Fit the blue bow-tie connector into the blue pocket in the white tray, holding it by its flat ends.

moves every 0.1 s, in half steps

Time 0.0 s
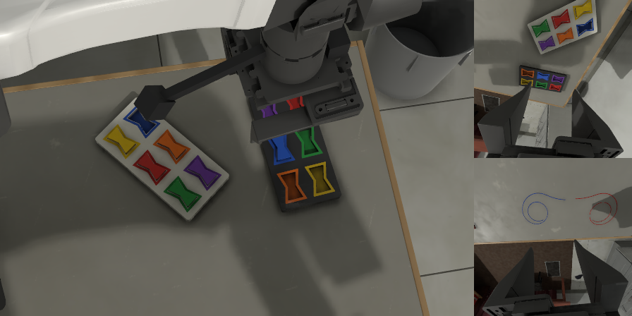C572 R559671178500600501467499594075 L509671317501600499465501594075

L500500500500500500490
L508506498
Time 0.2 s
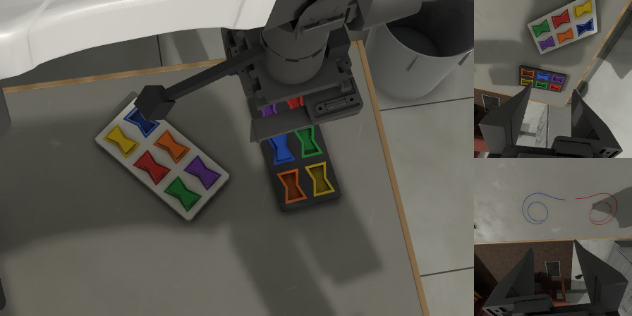C572 R559671178500600501467499594075 L509671317501600499465501594065

L519516494497500499481
L534534492497500502500
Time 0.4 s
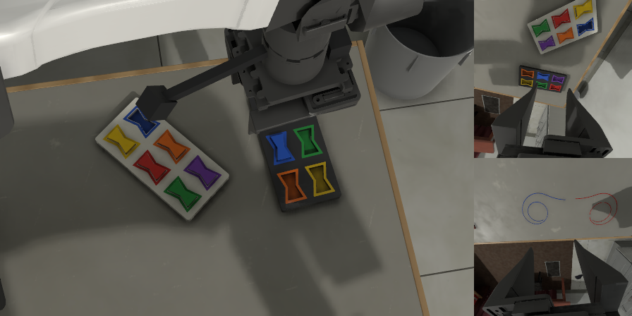C572 R559671178500600501467499594075 L509672317500600499466501594054

L551556489495500503490
L563572489493502504500
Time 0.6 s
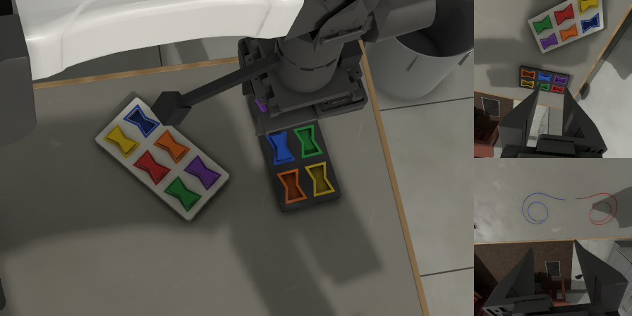C572 R559671178500600501467499594075 L513676316498600498467501594044

L565580493491504505500
L554578494492506502500
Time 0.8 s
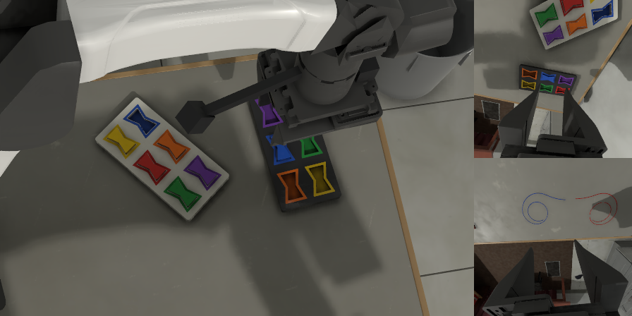C572 R559671178500600501467499594075 L517682316496600496468502595044

L538568494494504501500
L522550494496504500500
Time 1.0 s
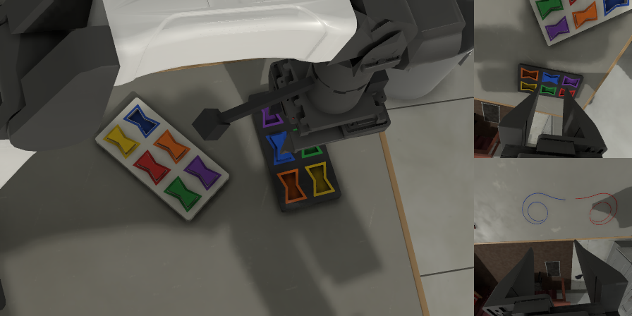C572 R559671178500600501467499594075 L519687316495600495468503595044

L516534495
L511522498
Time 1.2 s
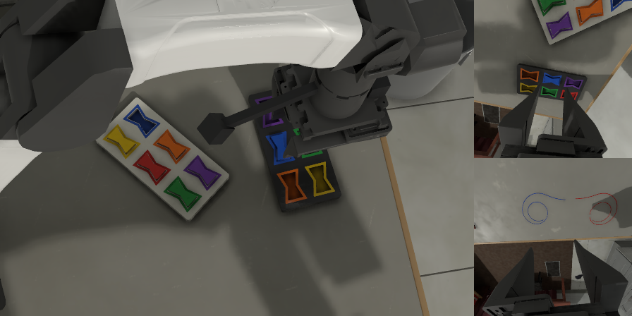C572 R559671178500600501467499594075 L520689315494600494469504595044

hold
hold
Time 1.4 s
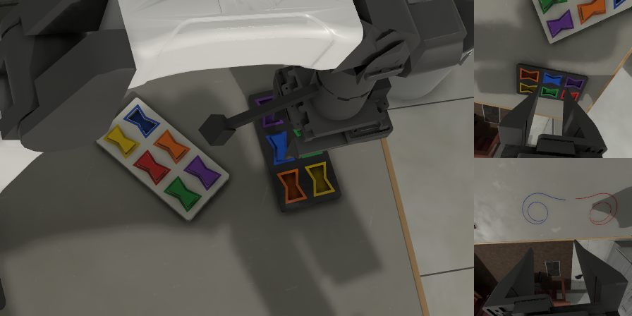C572 R559671178500600501467499594075 L521690315495600494469504595044

hold
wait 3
L502510496497500499500
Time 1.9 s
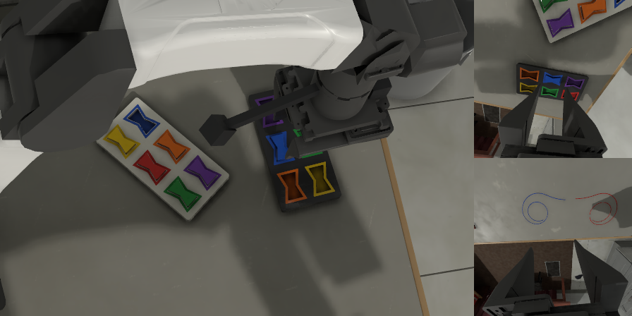C572 R559671178500600501467499594075 L521690315495600494469504595044

L501514495497498499500
L500524493
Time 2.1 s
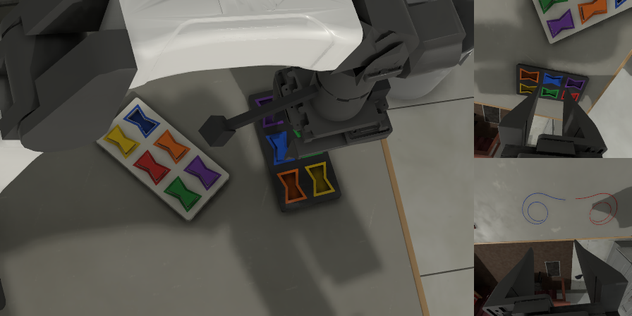C572 R559671178500600501467499594075 L520691315495600494468504595044

L500534493
L503536494
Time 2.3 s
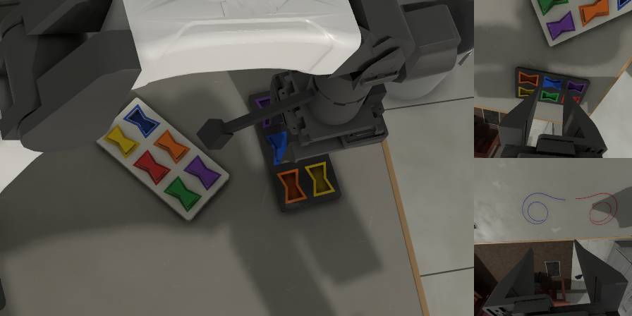C572 R559671178500600501467499594075 L519693315494600493468504595044

L507536496
L511530498
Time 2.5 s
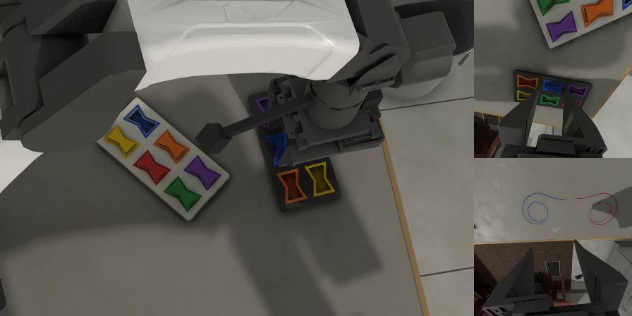C572 R559671178500600501467499594075 L519695314494600493469504595044

L511524498
hold
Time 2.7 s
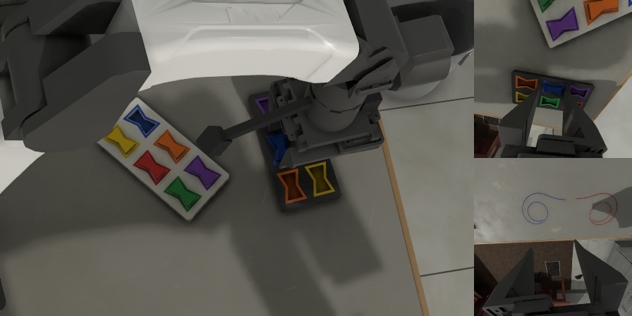C572 R559671178500600501467499594075 L520697315494600494469504595044

hold
hold
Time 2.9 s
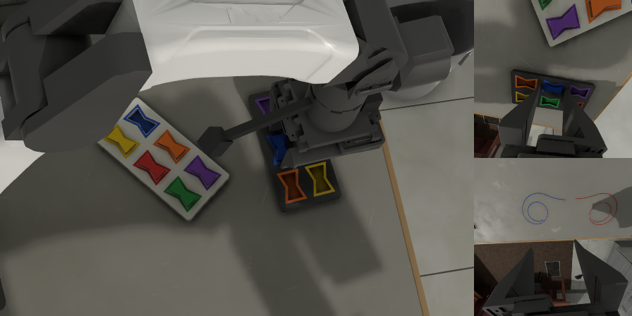C572 R559671178500600501467499594075 L520697315495600494469504595044

hold
hold
L503504498498496501478
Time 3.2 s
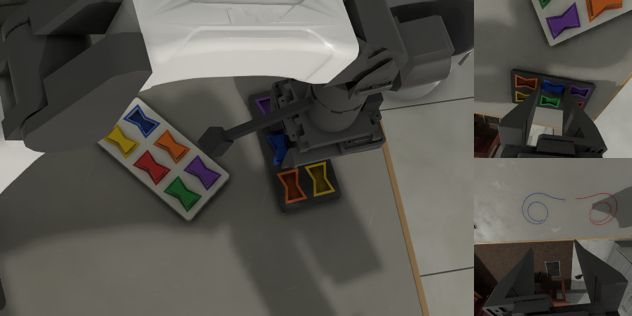C572 R559671178500600501467499594075 L520697315495600494469504595044

hold
hold
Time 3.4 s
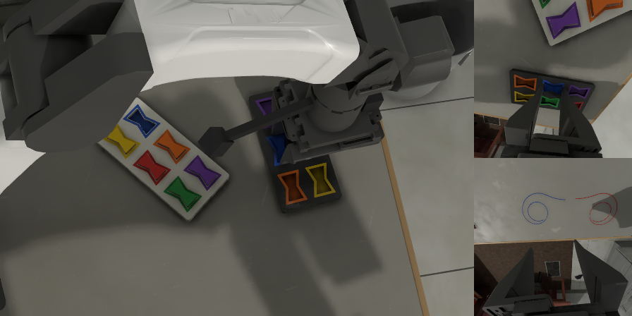C572 R559671178500600501467499594075 L520697315495600494468504595029

L501504497
hold
hold
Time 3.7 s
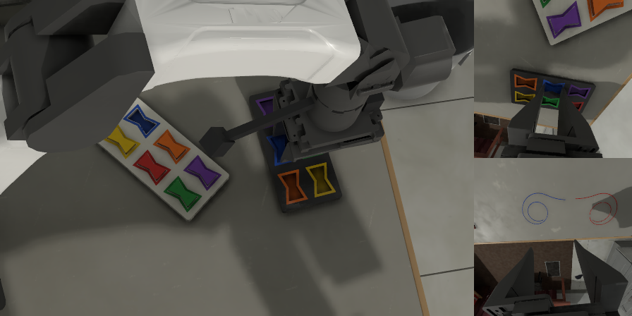C572 R559671178500600501467499594075 L520697315495600494468504595029

L500492496498498501490
L495478496
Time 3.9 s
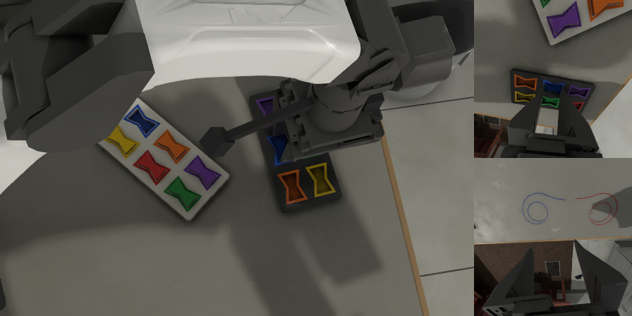C572 R559671178500600501467499594075 L520697315495600494468504595029

L490456499
L481438504498496501500
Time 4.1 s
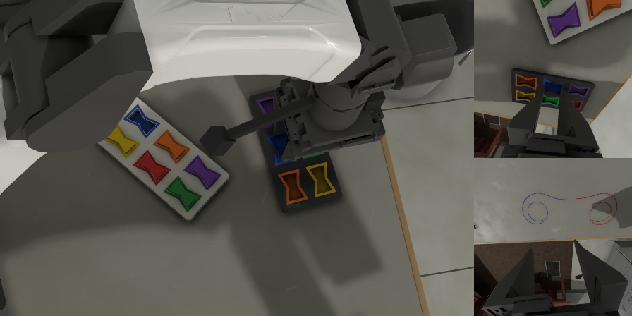C572 R559671178500600501467499594075 L520696315495600494468504595029

L455428510500482500500
L421430515498468501500
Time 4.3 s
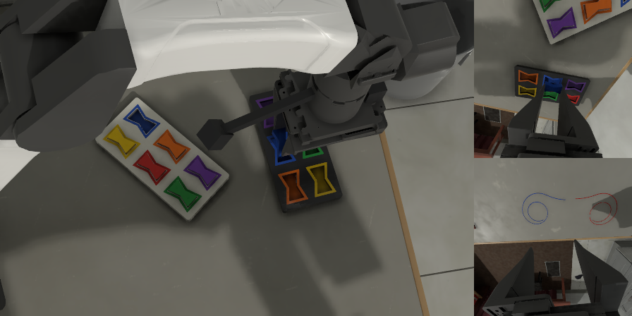C572 R559671178500600501467499594075 L520691316497600494467504594029

L388446518498456501500
L368464518498448504500
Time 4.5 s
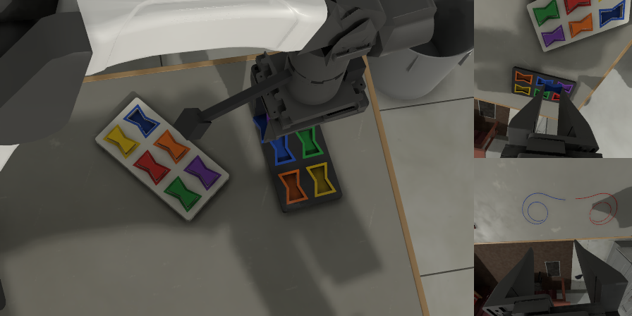C572 R559671178500600501467499594075 L512686318497600494458504591029

L364484520498446501500
L371498524499446498500
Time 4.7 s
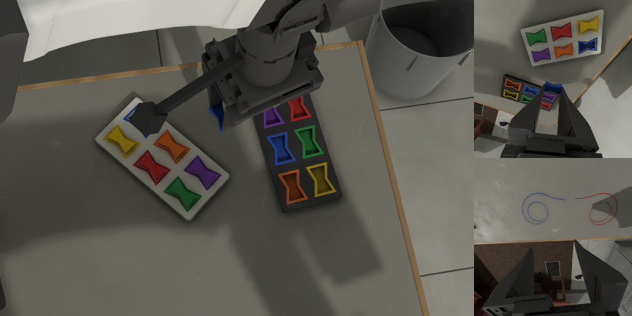C572 R559671178500600501467499594075 L500684319496600493447504585029

L388508525500448496500
L407514523501452495500
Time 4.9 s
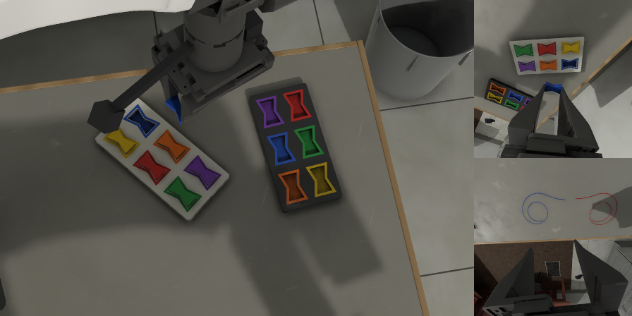C572 R559671178500600501467499594075 L489684321496600492436503577029

L434520517501458495500
L457524513501466495500
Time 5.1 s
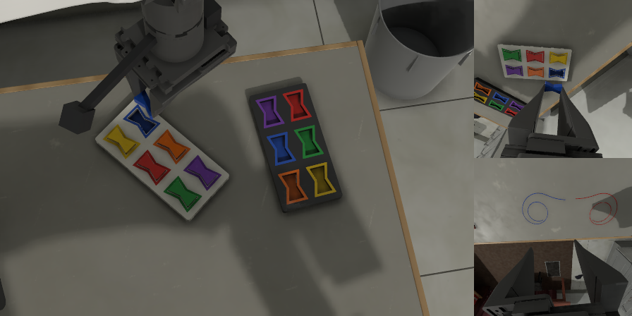C572 R559671178500600501467499594075 L482685322497600492428503569029

L482526508501476495500
L498522504500486496500
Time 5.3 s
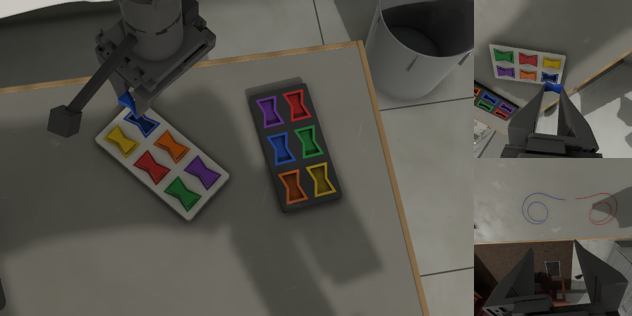C572 R559671178500600501467499594075 L478687323497600491423503564029

hold
L510508501
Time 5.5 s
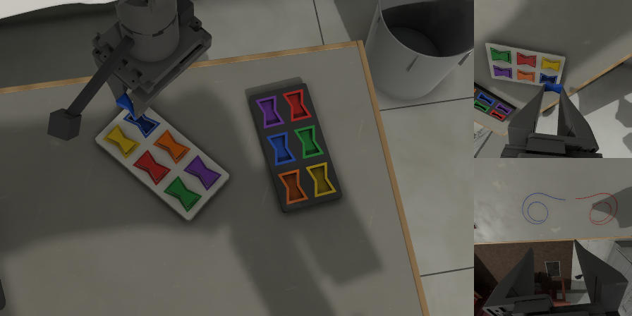C572 R559671178500600501467499594075 L478688323498600492422503562029

hold
hold
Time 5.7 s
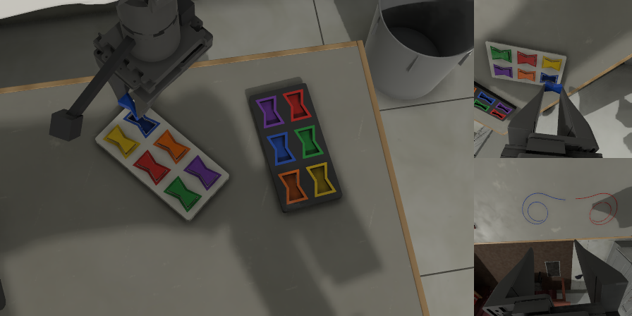C572 R559671178500600501467499594075 L479688323498600492422504562029

hold
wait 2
L508510498503496501500
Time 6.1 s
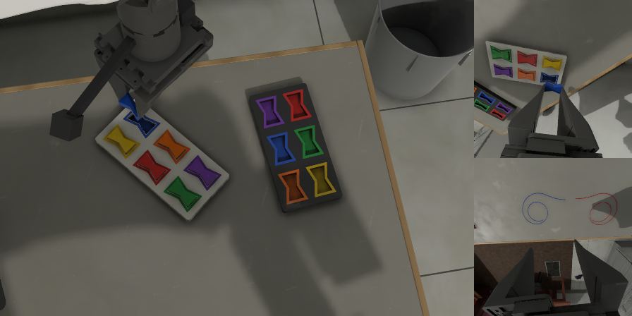C572 R559671178500600501467499594075 L479689323499600492422504562029

L511516496504496502500
L513524495505494504500
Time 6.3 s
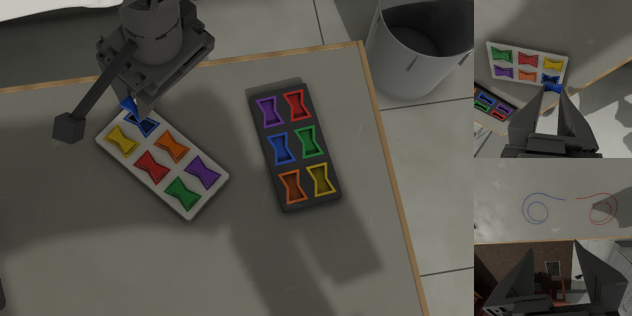C572 R559671178500600501467499594075 L479690322498600492422503562029

L514528496
L512530500505494501500
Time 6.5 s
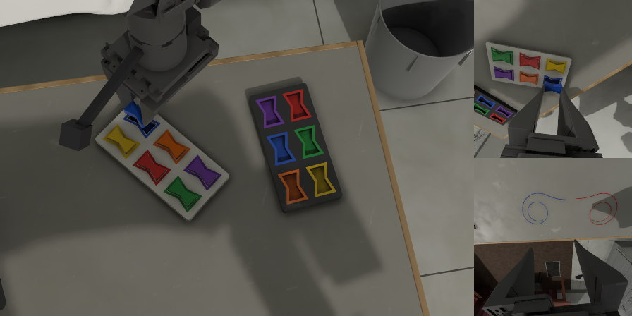C572 R559671178500600501467499594075 L480691322497600492421502562029

L508530502
L506526503
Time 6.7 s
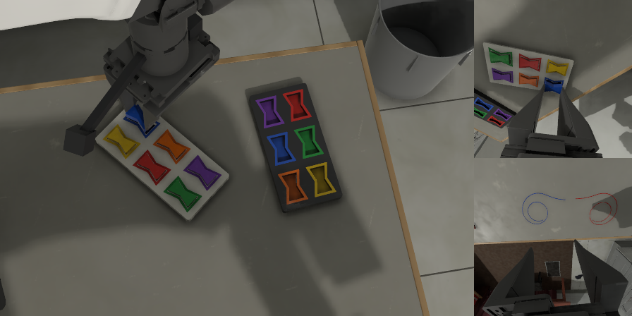C572 R559671178500600501467499594075 L480693321496600493421502561029

L506520506
hold
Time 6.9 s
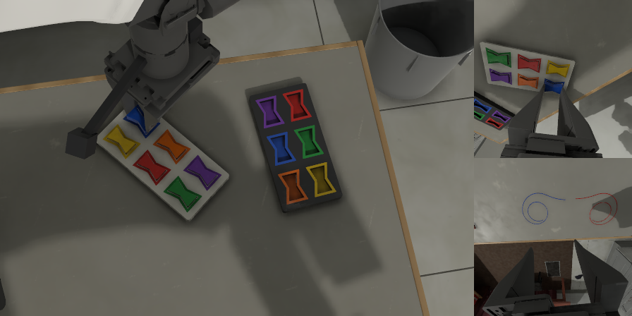C572 R559671178500600501467499594075 L480695322497600493421502561029

hold
hold
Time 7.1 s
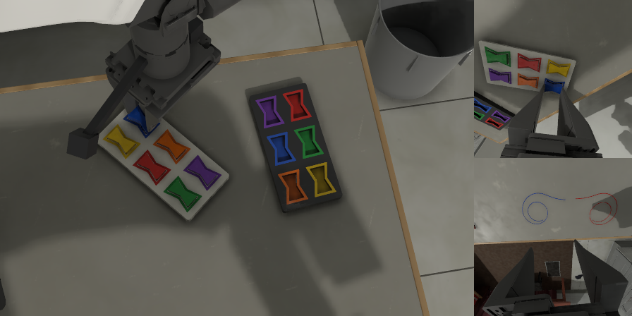C572 R559671178500600501467499594075 L481695322497600493421502561029

hold
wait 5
L499504505503496501500
